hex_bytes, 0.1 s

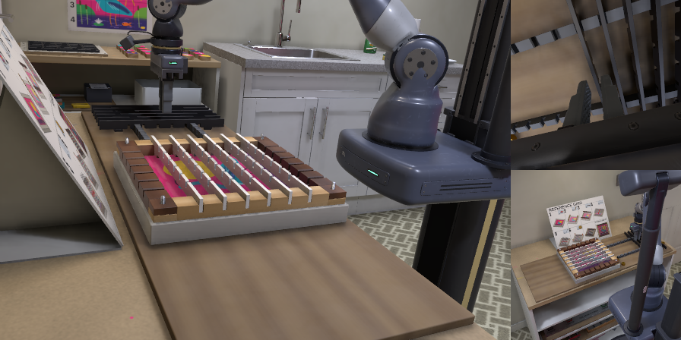R -182 260 1103, 1 100 0, -41 0 91, 16. Base. Camera 329, 3 34 94, 100 -9 0

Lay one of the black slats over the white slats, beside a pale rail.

8007FC831800800800DB1800800800
